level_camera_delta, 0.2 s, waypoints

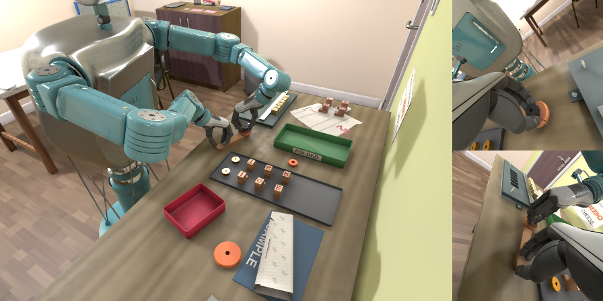R -43 592 779, 2 100 1, 90 -2 44, 19, tips 15 30 125, 24 64 126, 7 63 126. L 55 578 857, 0 100 0, 99 0 -11, 19, tips 14 -29 124, 24 -63 124, 6 -62 125. Base. Camera 623, -2 63 78, 100 3 0

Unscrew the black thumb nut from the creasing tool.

R499508499499502502505t500499500i501507502m500503502 L500501500500484500485t504467487i498514496m499515493 B500501500
